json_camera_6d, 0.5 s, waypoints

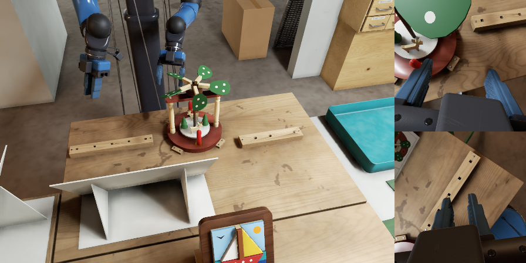R -359 -131 1033, -24 89 40, -82 -40 40, 24. L -110 -193 1205, -12 99 6, -98 -13 13, 78. Base. Camera 1735, 0 -71 -71
{"right": {"position": [-0.359, -0.131, 1.033], "rotation": [-0.518, 0.229, -0.824, -0.821, -0.402, 0.404], "gripper": 0.024}, "left": {"position": [-0.110, -0.193, 1.205], "rotation": [-0.138, 0.045, -0.989, -0.983, -0.130, 0.131], "gripper": 0.078}, "base": [0.000, 0.000, 0.000]}

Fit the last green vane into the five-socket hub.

{"right": {"position": [-0.359, -0.131, 1.033], "rotation": [-0.518, 0.228, -0.824, -0.821, -0.404, 0.404], "gripper": 0.024}, "left": {"position": [-0.115, -0.239, 1.251], "rotation": [-0.138, 0.045, -0.989, -0.983, -0.130, 0.131], "gripper": 0.078}, "base": [0.000, 0.000, 0.000]}
